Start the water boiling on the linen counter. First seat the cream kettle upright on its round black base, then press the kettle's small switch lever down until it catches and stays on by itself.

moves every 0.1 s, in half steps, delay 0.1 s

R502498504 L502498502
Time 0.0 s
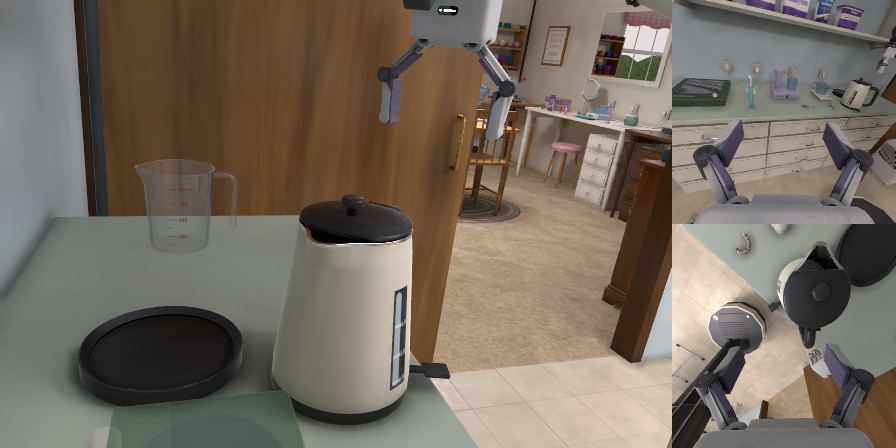C519 R528517382500600500413500549096e541440457 L690516234401511500498490599096e759448281

R499508510502500504500
R496522519507500507500
R489544531512500515500
R484562544516500523500
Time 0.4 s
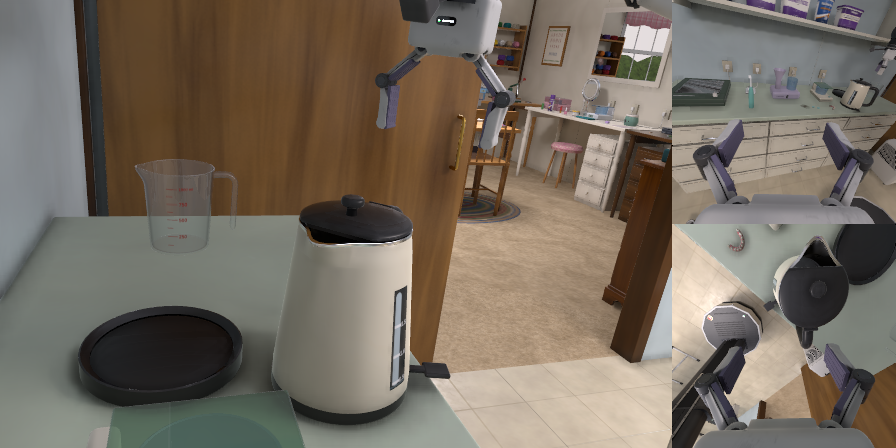C519 R527520384497600503413496548096e540442457 L690516234401511500498490599096e759448281

R481572552519500526500
R481572552521500528500
R484562546518500524500
R489546535514500519500
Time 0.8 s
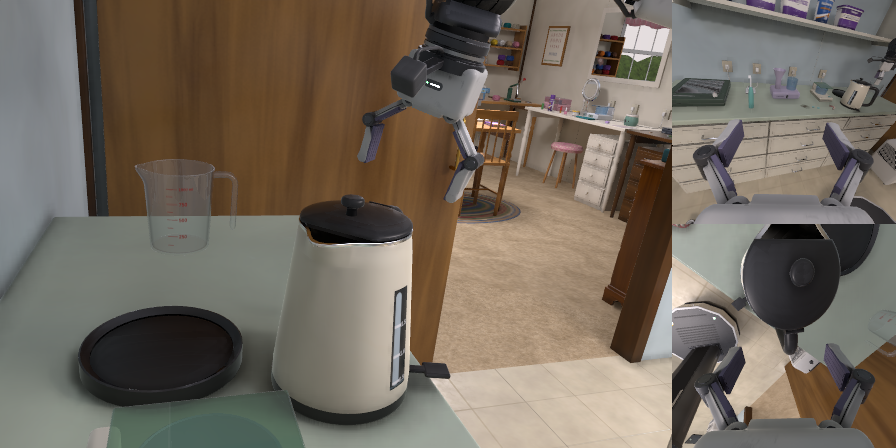C519 R523535393480597515415475547096e537453459 L690515234401511500498490599096e759448281

R496524520507502509500
R499508512504500504500
R501498506502500502500
hold
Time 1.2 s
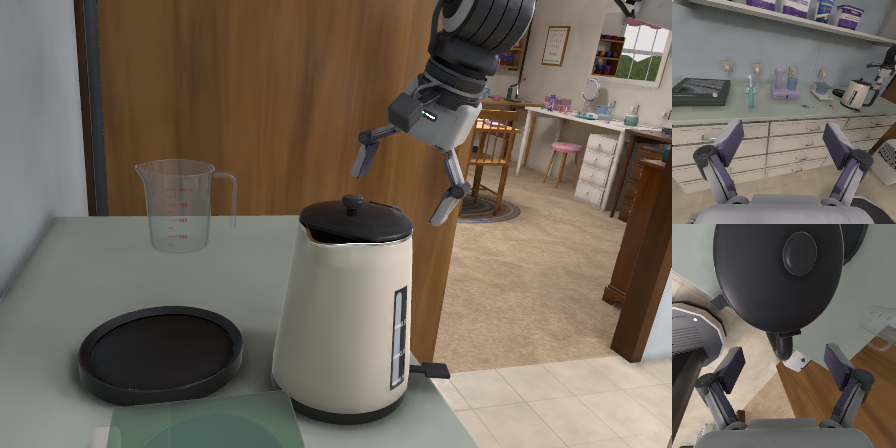C519 R522540396474594520417468545096e536454457 L690516234401511500498490599096e759448281

R502498504
R502502504498500500491
R497514506
R491530511496498502472
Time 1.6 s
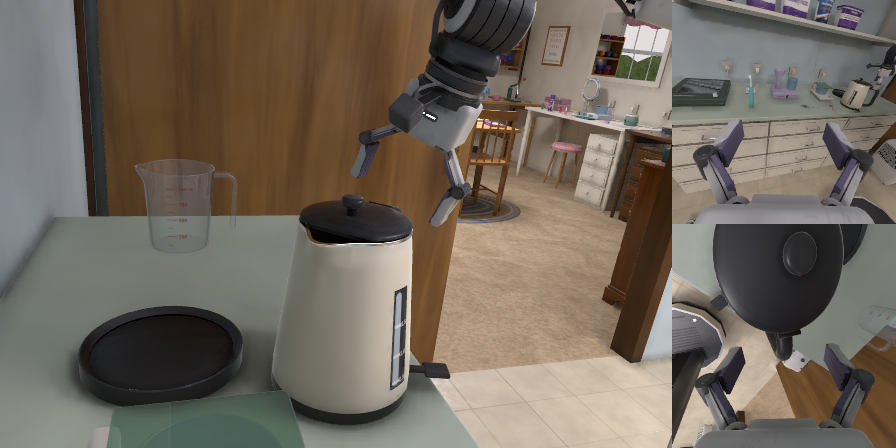C519 R522540396474594520417467546092e536454456 L690516234401511500498490599096e759448281

R483552516494496505500
R479564516490496505483
R479564516490498505500
R483556516492498505500
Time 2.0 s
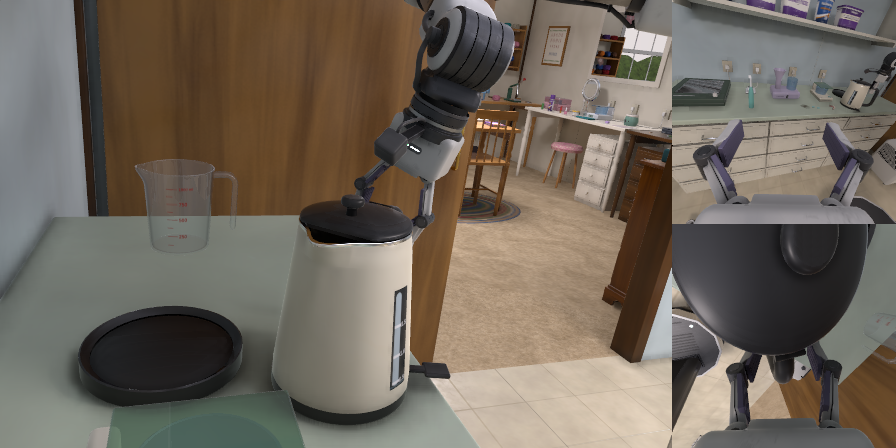C519 R518551398472595515417468546058e536466462 L690516234401511500498490599096e759448281

R489542513494498505500
R493530509496498504460
R496514502496498502460
R498502500498498500460
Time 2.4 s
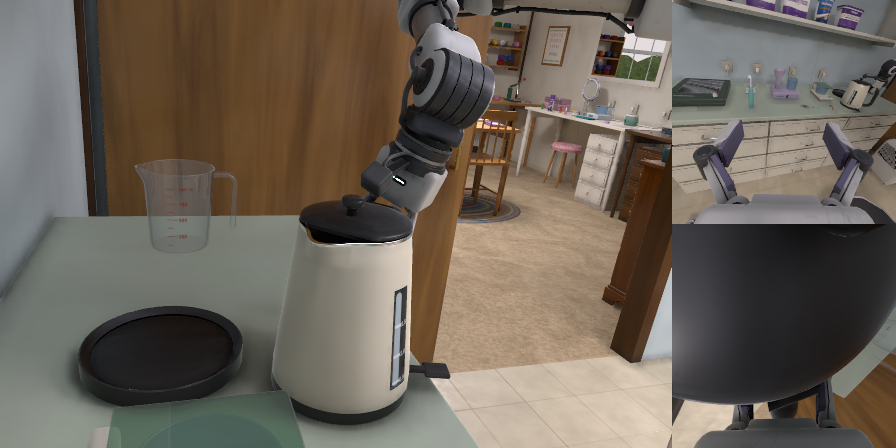C519 R515560400469594512417467545036e537473464 L690515234401511500498490599096e759448281

R500496500498500500476
hold
hold
hold
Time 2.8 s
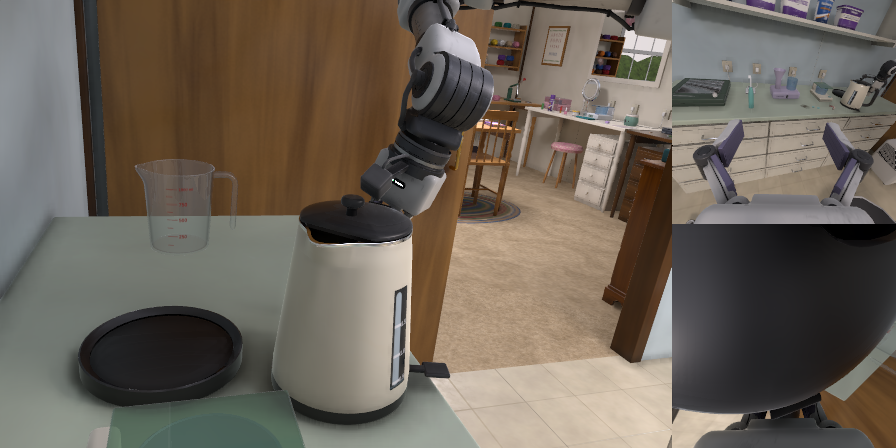C519 R515560399469594511417467545001e536470462 L690515234401511500498490599096e759448281

hold
hold
R498480500
R493464495
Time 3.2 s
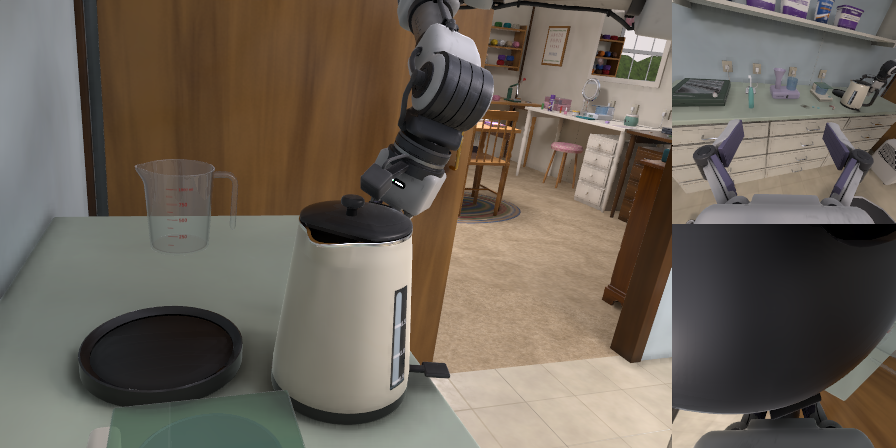C519 R515560399469594511417467545001e536470462 L690515234401511500498490599096e759448281

R487440487
R478428480
R460426480494510505500
R439444490494518505500
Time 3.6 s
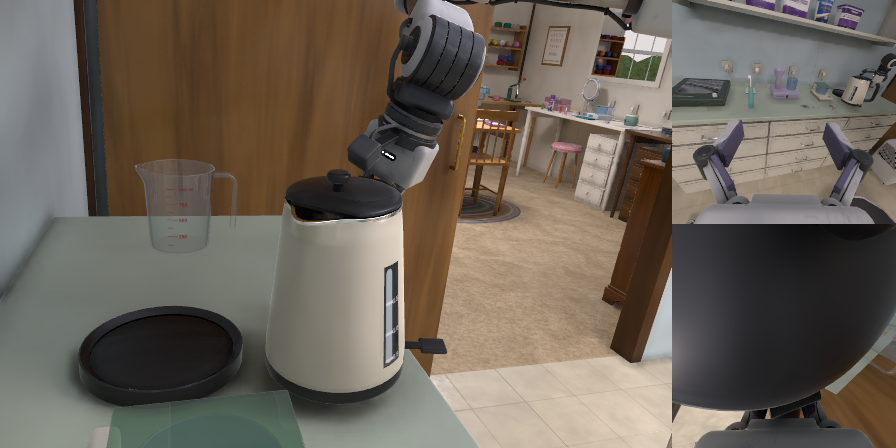C519 R511550397471595513417468545001e536467462 L689515234401511500498490599096e759448281

R415468498495528507500
R402488506495530507500
R394494508495532507500
R398492510495532507500
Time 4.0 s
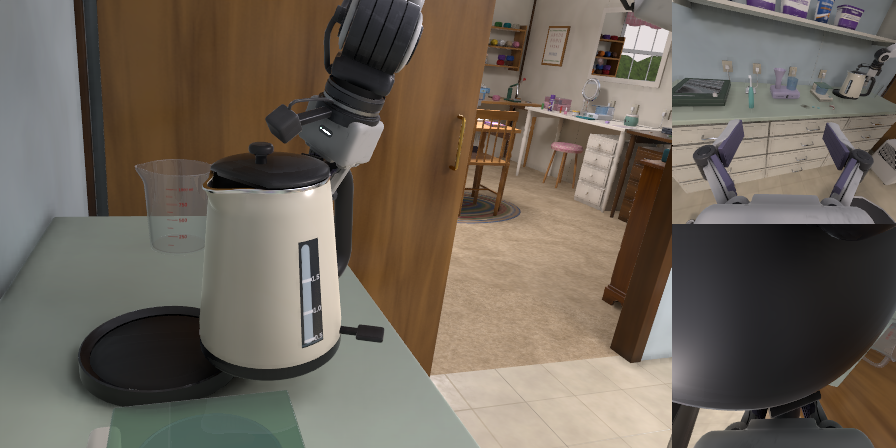C519 R494547397474595519427468560001e535451449 L690516234401511500498490599096e759448281

R406488509495530509500
R420486508495526509500
R440486504495518509500
R460486502495512509500
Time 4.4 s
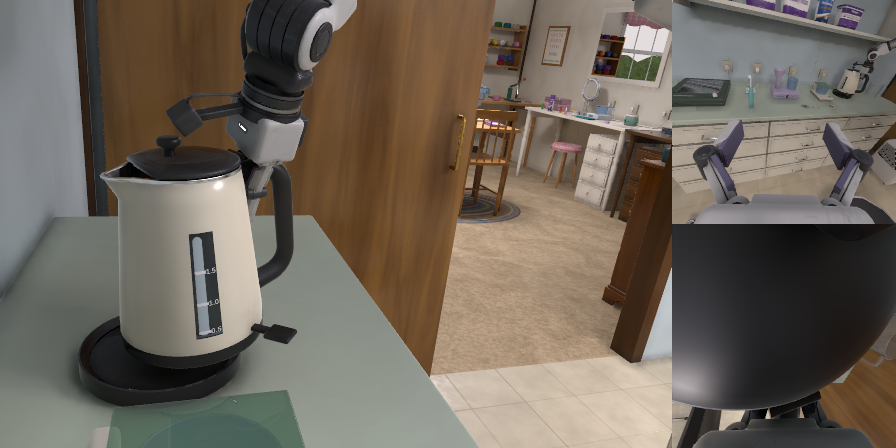C519 R475548399478595523440468574001e533448432 L690515234401511499498490599096e759448282

R480486502
hold
hold
hold
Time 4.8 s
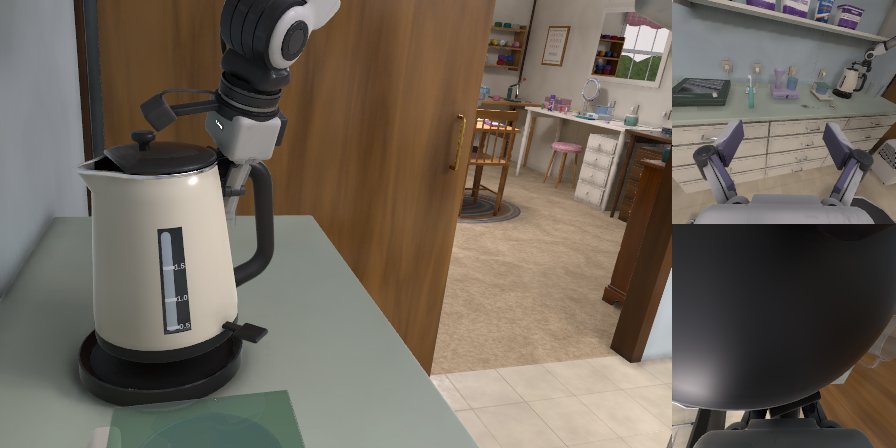C519 R471548399477594524444467576001e533449427 L690515234401511500498490599096e760448282

R504488500494500505500
R504490500493502507500
hold
R506488499494500505500
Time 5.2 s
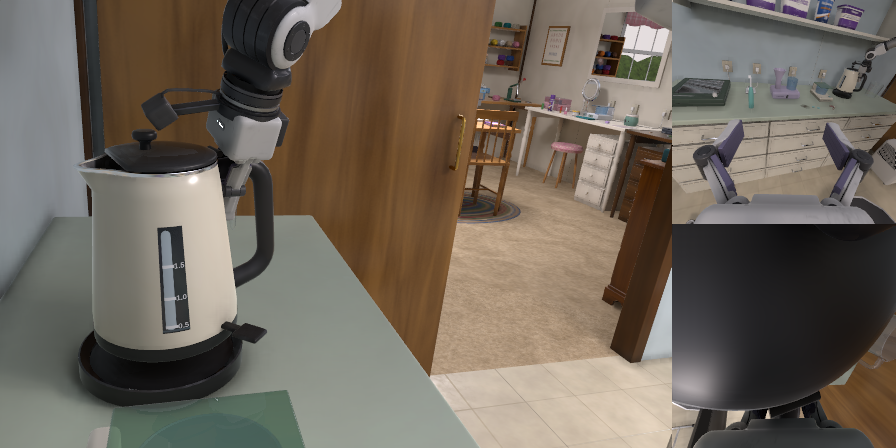C519 R471548399476594523444467576001e533449428 L690516234401511500498490599096e759448281

R506486499
R504494500495500507500
R504510498493500509500
R506520497491500509500
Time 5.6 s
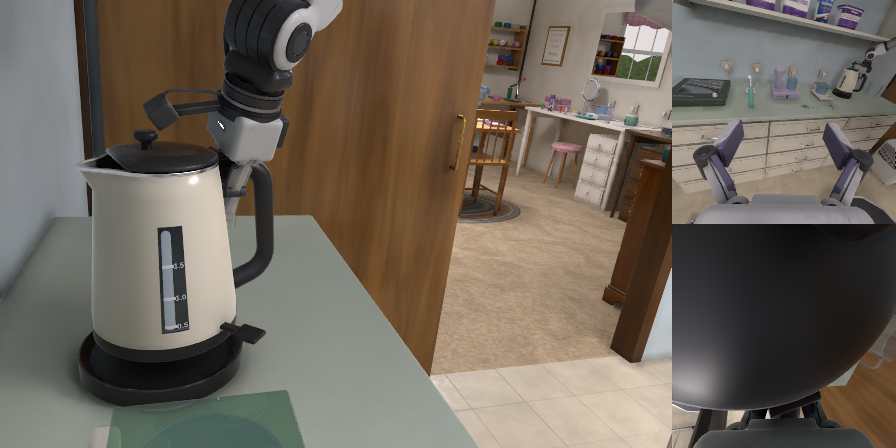C519 R471549399475594523445467577001e533449428 L690515234401511500498490599096e759448281

R506518497
R506512499
R506510499
R504510500500500502540
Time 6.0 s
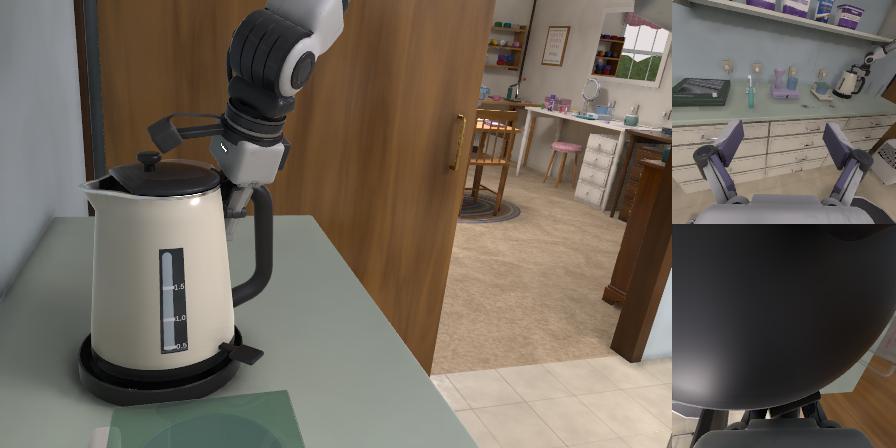C519 R471555399474594521445468577001e532451426 L689515234401511500498490599096e759448281

R504502502500500502540
R506500501498500502540
R502502502496500502540
R502502502498500500524 L498498502
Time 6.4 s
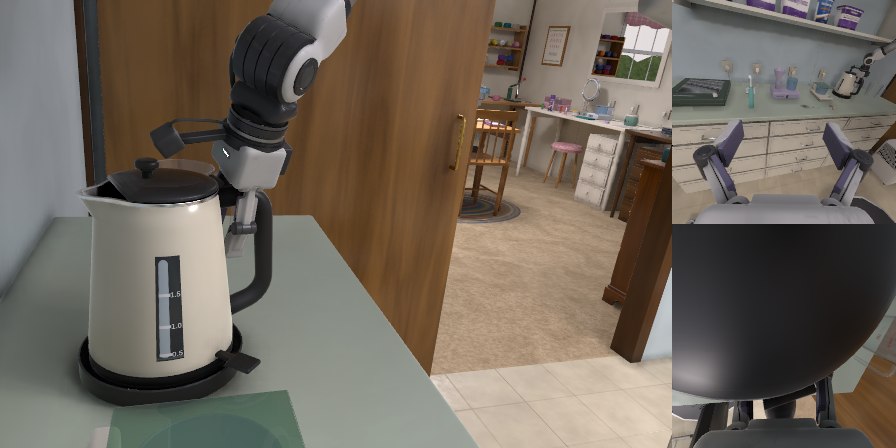C519 R471556399473594521445467577052e532452424 L690516234401511500498490599096e759448281

hold
hold
L504498502
hold
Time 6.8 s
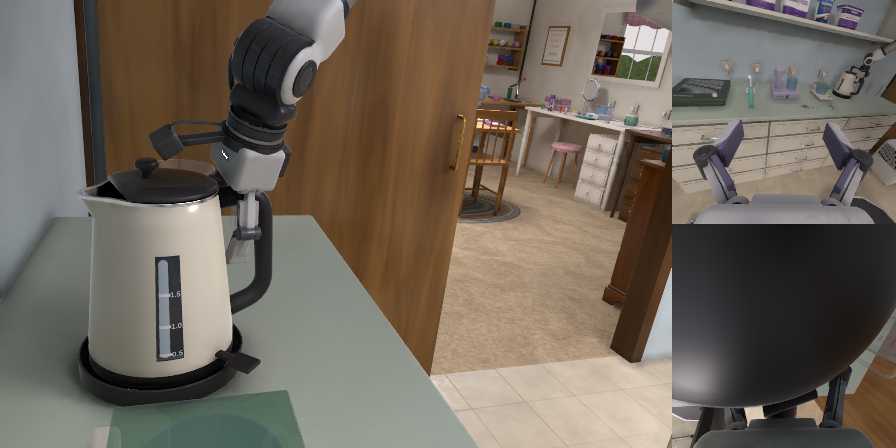C519 R471556399473594521445467577072e532452425 L690516234401511500498490599096e759448281

hold
R502498502
hold
hold
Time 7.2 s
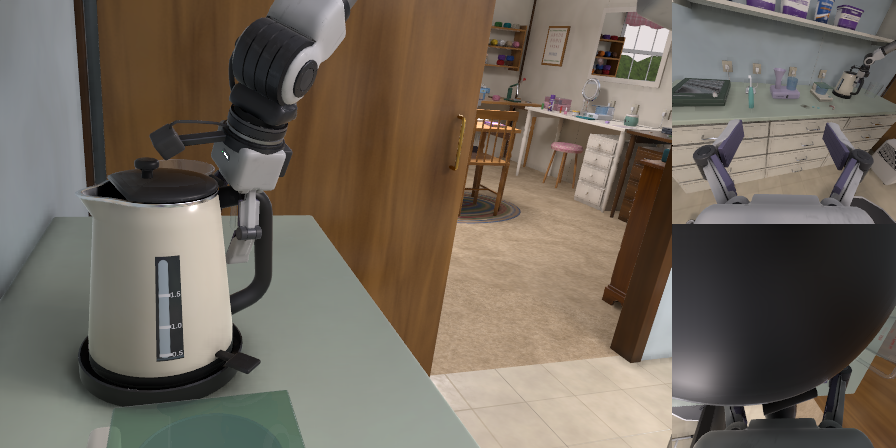C519 R471556399473594521445467577072e532452425 L690516234401511500498490599096e759448281

hold
hold
R504494504
R506494503
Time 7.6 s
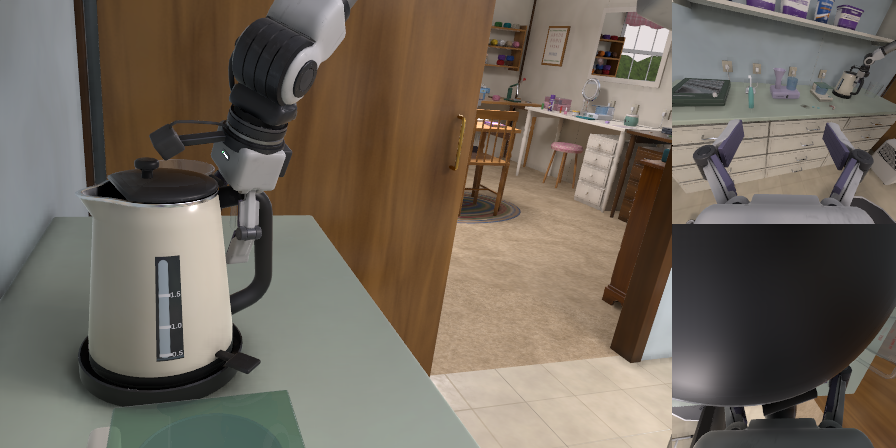C519 R471556399473594521445467577072e532452425 L690516234401511500498490599096e759448281

hold
hold
hold
R519496510498502500500
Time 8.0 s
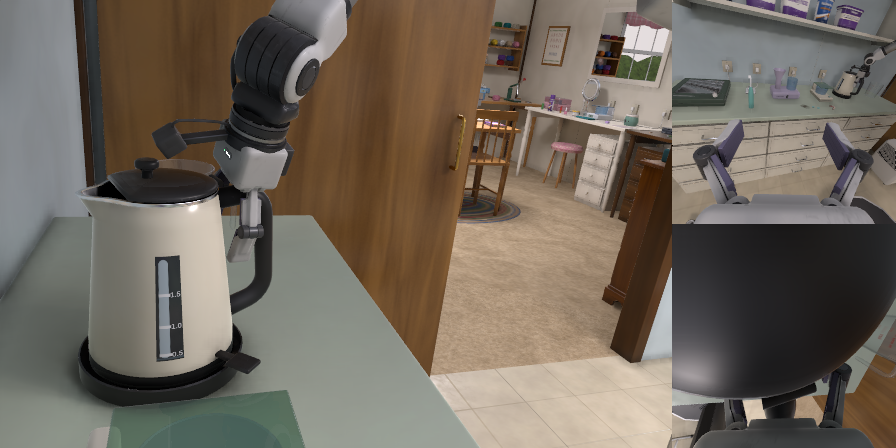C519 R472556399473594521445467577072e532452426 L690515234401511500498490599096e759448281

R540496520498504500500
R568496534496506502500
R584496538494510503493
R588498519488516505500
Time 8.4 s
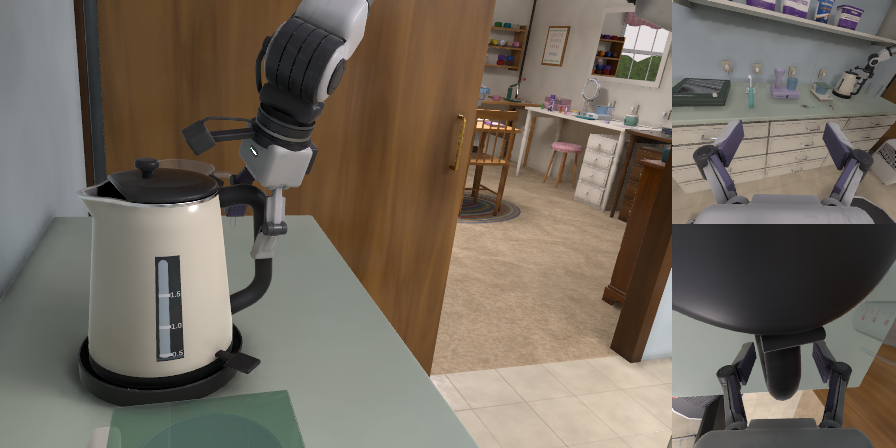C519 R481555403473594520448468579072e532452436 L690516234401511500499490599096e759448281

R576502495486522505482
R553508463485528508500 L500500500
R532514437483532508484
R519518424481532508500 L502502496
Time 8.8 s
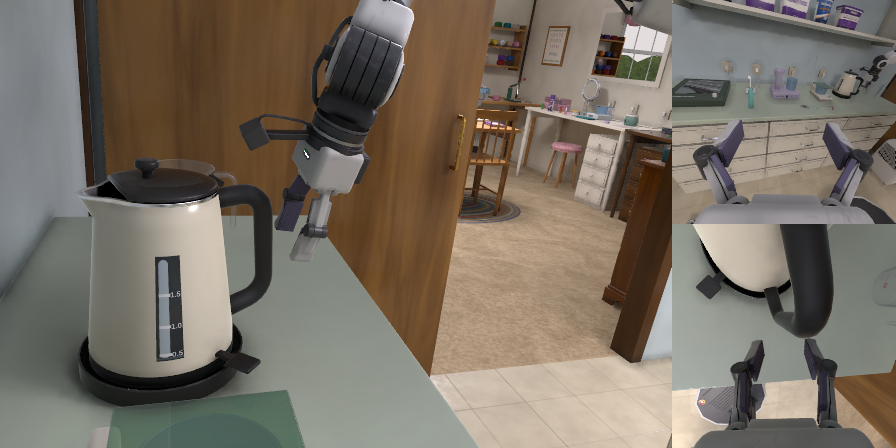C519 R493557400471595515463475589049e534457450 L690515235401511499498490599096e759448281

R508520423477532508480
R491526427477532508500
R471536429477532506481
R457544430477532506500
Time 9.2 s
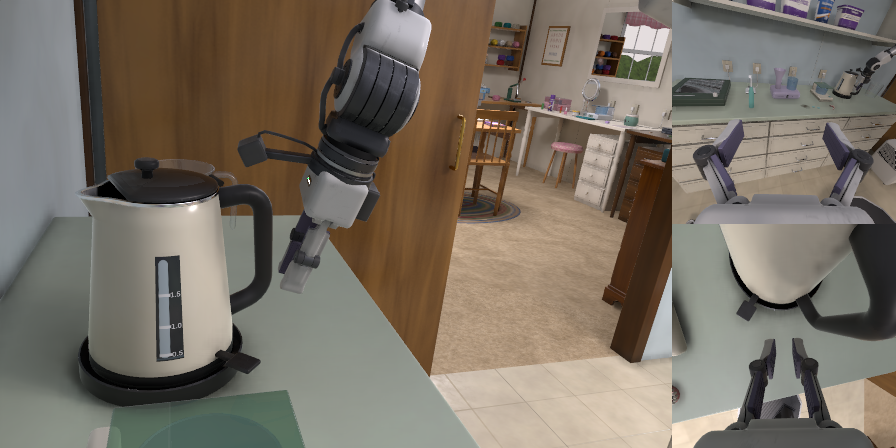C519 R493562385468594509485486598018e533448426 L690516234401511500498490599096e759448281

R451544434479528508490
R461536448483522508500
R472522465486514505500
R486508485
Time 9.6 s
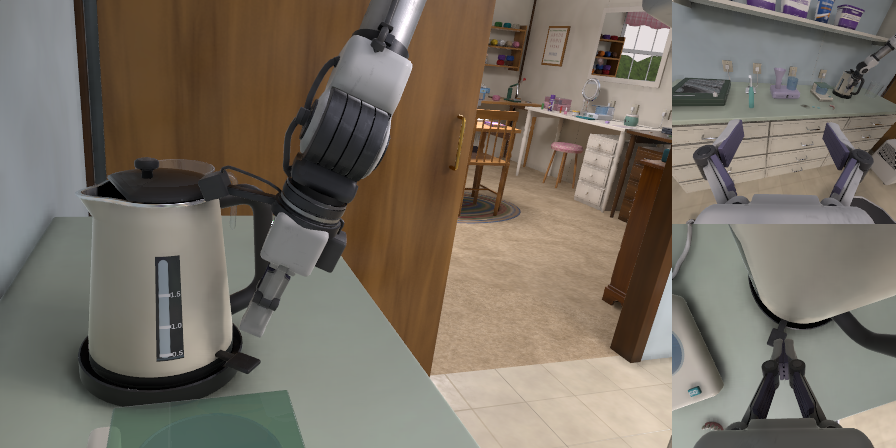C519 R485571372465594504504497600000e535454404 L690516234401511499498489599096e759448281

R494500499496502502500 L503496506
R500498502
hold
hold
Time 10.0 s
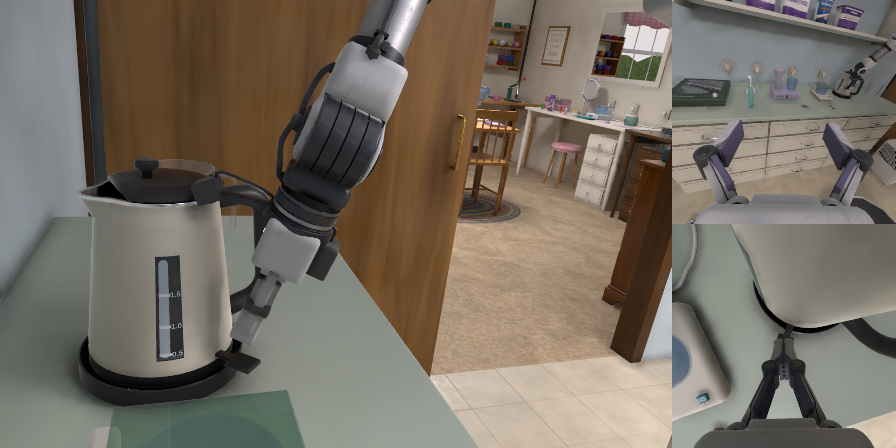C519 R483571371464593502506500600000e535455402 L690515234401511500498490599096e759448282

hold
hold
R500498504
hold
hold
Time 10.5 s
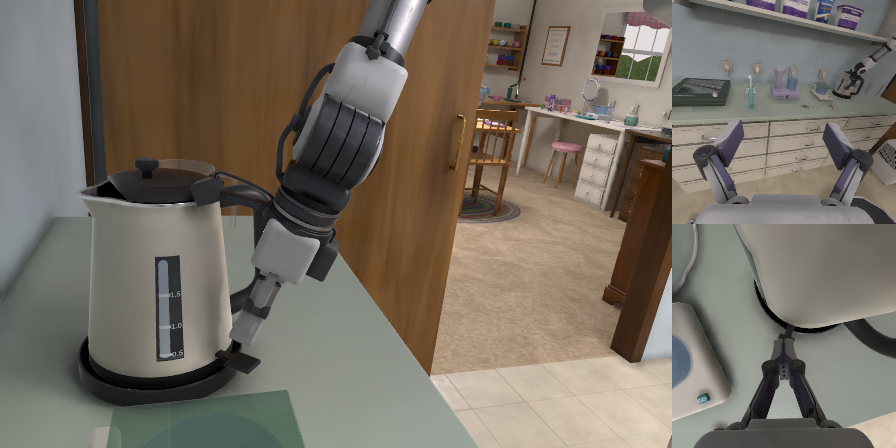C519 R483571371464593502506500600000e535455402 L690516234401511500498490599096e759448281

hold
R500514502
R500528502
R500534502
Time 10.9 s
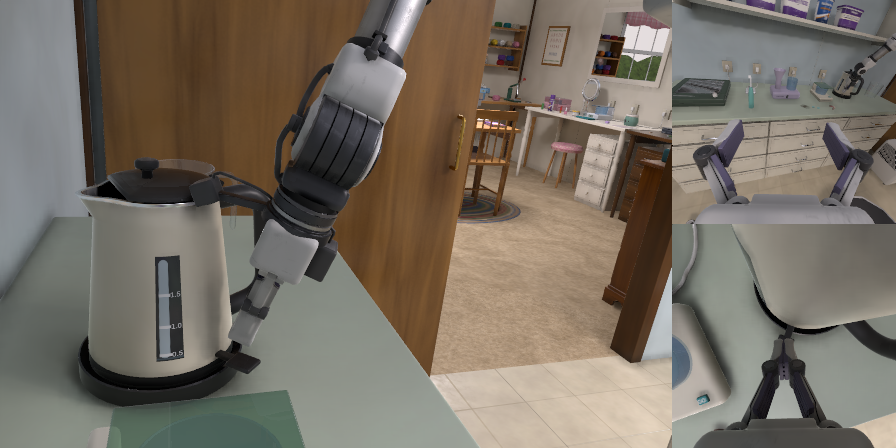C519 R483572371464593502506500600000e535456401 L690515234401511500498490599096e759448281

R502528500
R502524502
R502520504
R502512504
